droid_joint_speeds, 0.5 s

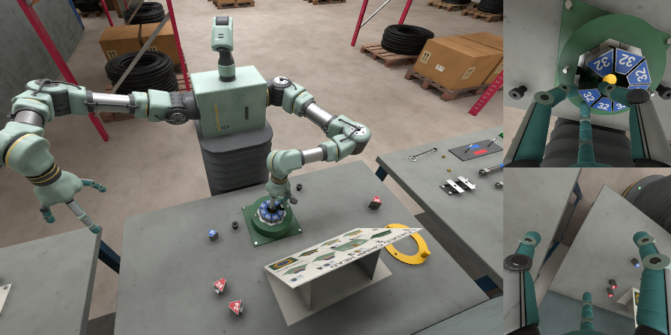R joints -14 112 21 95 -106 114 64, 385 -521 1153, 0 0 -100, 0 100 0, 142, tips 0 -82 147, 71 41 147, -71 41 147. L joints 85 28 -95 122 -130 106 16, 385 86 936, -2 2 -100, 71 -70 -3, 30, tips 0 28 148, 16 -13 147, -16 -13 148. Torso joints 403. Base. Camera 860 -168 1702, -65 21 -73, 30 95 0

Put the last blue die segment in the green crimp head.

[0.00, 0.00, 0.00, 0.00, 0.00, 0.00, 0.00, 0.00, 0.000, 0.000, 0.000, 0.000, 0.000, 0.000, 0.000, 0.000, 0.000, 0.18, -0.24, 0.15, -0.14, 0.18, 0.15, 0.08, 0.64, 0.000, 0.011, -0.002, 0.023, -0.010, -0.002, -0.023, -0.008, -0.002, 0.000, 0.000, 0.000, 0.000]
